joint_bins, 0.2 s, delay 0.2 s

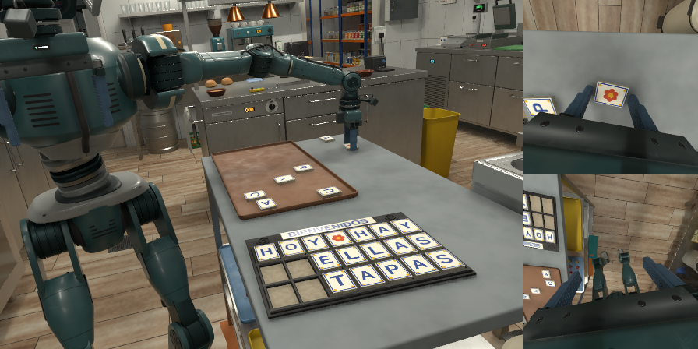R joints 99 21 -67 96 -78 115 -101, 412 -61 302, 0 0 -100, 0 -100 0, 110. L joints 92 100 -119 44 110 -71 -1, 142 794 16, -1 1 -100, 85 -52 -1, 64. Torso joints 411. Base. Camera 1008 -114 404, -79 50 -36, 56 82 -9

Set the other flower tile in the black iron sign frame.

128 128 128 128 128 128 128 255 128 128 128 128 128 128 128 55 128 128 128 128
